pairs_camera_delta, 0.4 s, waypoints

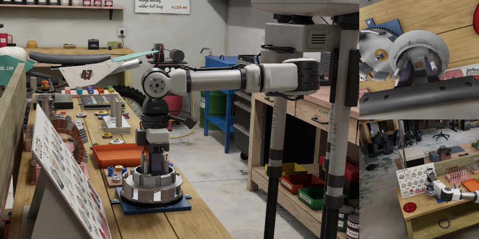R -61 134 1226, -3 98 21, 23 21 -95, 26. Base. Camera 511, 2 -98 -22

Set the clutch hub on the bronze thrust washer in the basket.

position x=-12 y=-14 z=+122 rotation rx=+0.2 ry=-1.0 rz=-0.4 grip=-26 | base forward=+0 left=+0 turn_left=+0.0
